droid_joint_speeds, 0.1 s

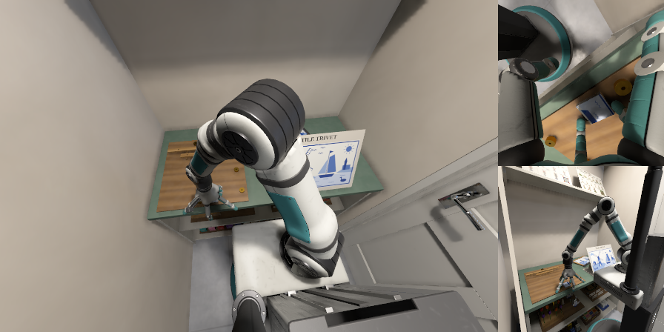R joints -47 25 125 9 35 43, 317 313 33, -12 0 -99, 99 -5 -12, 114, tips 0 -65 147, 113 -37 129, 38 53 146, -38 53 147, -113 -37 129. Torso joints 644. Base. Head -8 56. Camera 12 179 778, 55 -8 -83, -13 -99 0

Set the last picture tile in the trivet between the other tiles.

[0.00, 0.02, 0.00, 0.00, -0.02, -0.01, 0.37, 0.000, 0.031, 0.000, 0.000, 0.000, 0.000, -0.021, -0.021, 0.000, 0.021, -0.020, 0.000, 0.000, 0.000, 0.000, 0.000, 0.000, 0.000, 0.00, 0.00, 0.00]
